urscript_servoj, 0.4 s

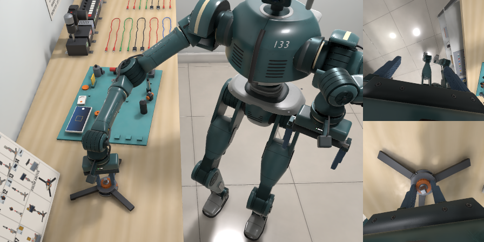R joints 57 34 -59 60 -118 85 -19, 567 -309 43, 1 0 -100, 62 -79 0, 36. L joints 129 57 -107 112 -65 98 -127, 387 253 372, 0 0 -100, 0 -100 0, 110. Torso joints 396. Base. Camera 1003 269 1025, -59 -37 -71, -53 85 0
servoj([0.9975, 0.6006, -1.0359, 1.0402, -2.0617, 1.4805, -0.3337]) # right
rq_move(171) # right
servoj([2.2556, 1.0011, -1.8687, 1.9581, -1.1307, 1.7035, -2.2090]) # left
rq_move(0) # left
set_torso([0.396])
set_base([0.000, 0.000, 0.0000])

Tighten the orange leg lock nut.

servoj([0.9391, 0.5693, -0.9076, 1.0354, -2.1523, 1.5247, 0.5225]) # right
rq_move(194) # right
servoj([2.2557, 0.9997, -1.8685, 1.9565, -1.1300, 1.7040, -2.2091]) # left
